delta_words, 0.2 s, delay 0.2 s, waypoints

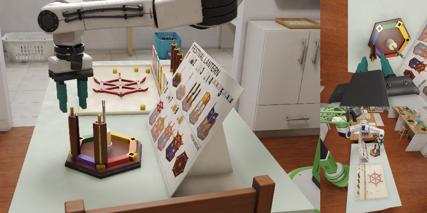R -207 387 907, 0 100 -1, 85 1 53, 39. Base. Camera 557, 1 39 92, 100 -2 0

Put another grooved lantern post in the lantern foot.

R right 18 up 32 away 27 ccw 1 B500500500
